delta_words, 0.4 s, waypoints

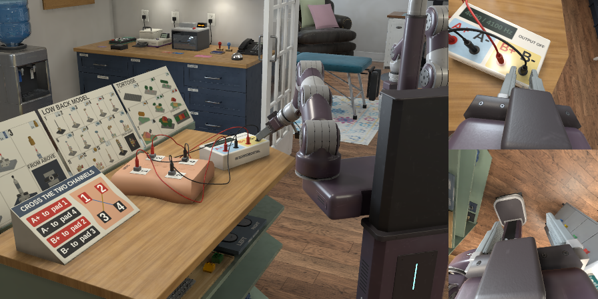R 614 547 1827, 0 100 0, 97 0 24, 94. L 156 702 2050, -62 67 40, 55 0 84, 30. Base. Camera 1600, 0 35 94, 100 0 0

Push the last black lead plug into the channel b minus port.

R right 1 near 1 tipaway 0 L right 46 up 33 near 30 tipnear 7 tipright 10 open 15 B500500500
